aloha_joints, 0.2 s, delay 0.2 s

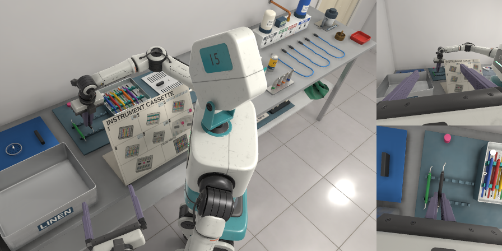R joints 96 31 -105 70 -92 79 86, 603 -249 932, 13 -12 -98, -72 -70 0, 10. L joints 8 34 44 123 -61 91 -18, 362 263 1196, 42 -90 -7, -88 -43 22, 128. Torso joints 387. Base. Camera 180 763 2093, -2 -68 -73, -99 -9 11
[0.140, 0.593, 0.775, 2.152, -1.062, 1.587, -0.314, 1.00, 1.668, 0.544, -1.827, 1.230, -1.600, 1.385, 1.494, 0.08, 0.387, 0.000, 0.000, 0.000]

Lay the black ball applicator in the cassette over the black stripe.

[0.139, 0.592, 0.776, 2.152, -1.063, 1.587, -0.314, 1.00, 1.725, 0.811, -1.865, 1.476, -1.625, 1.384, 1.470, 0.05, 0.387, 0.000, 0.000, 0.000]
